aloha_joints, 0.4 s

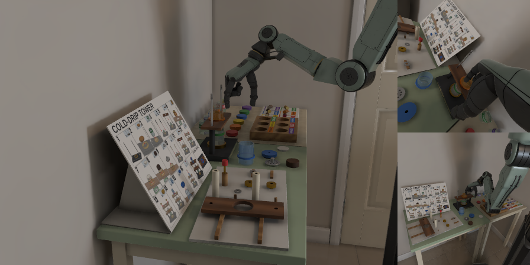R joints 63 15 99 32 -94 -55, 416 -407 189, 0 -1 -100, 100 -1 0, 55, tips 20 5 149, 20 106 150, 8 52 89, -13 49 79. Torso joints 781. Base. Camera 1053 879 529, -33 -89 -30, -94 35 -1
[1.106, 0.270, 1.720, 0.563, -1.635, -0.955, 0.48, 0.020, 0.005, 0.149, 0.020, 0.106, 0.150, 0.008, 0.052, 0.089, -0.013, 0.049, 0.079, 0.781, 0.000, 0.000, 0.000]

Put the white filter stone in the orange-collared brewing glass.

[1.213, 0.136, 1.841, 0.576, -1.646, -0.981, 0.28, 0.022, 0.022, 0.131, 0.021, 0.093, 0.137, 0.008, 0.053, 0.090, -0.013, 0.049, 0.079, 0.781, 0.000, 0.000, 0.000]
